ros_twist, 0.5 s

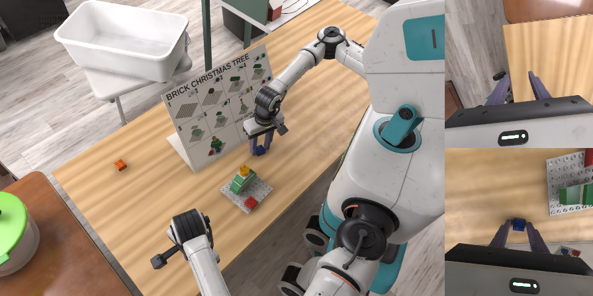R 408 -85 20, 0 0 -100, 54 84 0, 46. L 360 390 102, 0 0 -100, 97 -23 0, 54. Base. Camera 168 575 1001, 30 -49 -82, -86 -51 0

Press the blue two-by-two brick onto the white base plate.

right_twist: {linear: {x: -0.003, y: 0.005, z: 0.018}, angular: {x: 0.00, y: 0.00, z: 0.02}}
right_gripper: {position: 0.021}
left_twist: {linear: {x: 0.000, y: 0.000, z: 0.000}, angular: {x: 0.00, y: 0.00, z: 0.00}}
left_gripper: {position: 0.054}
cmd_vel: {linear: {x: 0.000, y: 0.000}, angular: {z: 0.000}}
